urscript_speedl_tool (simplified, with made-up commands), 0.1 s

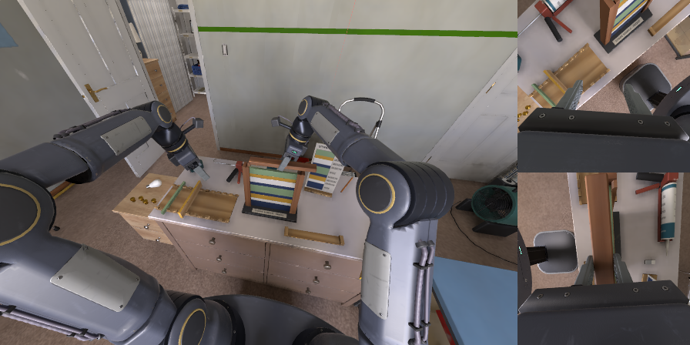R 87 419 493, -31 95 6, 19 1 98, 31. L -198 401 441, 28 94 19, 55 0 -84, 70. Base. Camera 739, 0 68 73, 100 0 0

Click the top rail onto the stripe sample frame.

right: speedl(in_tool([0.072, 0.040, 0.045, 0.00, 0.00, 0.00]), a=5)
right: rq_move(214)
left: speedl(in_tool([0.000, 0.000, 0.000, 0.00, 0.00, 0.00]), a=5)
left: rq_move(92)
set_base([0.000, 0.000, 0.00])
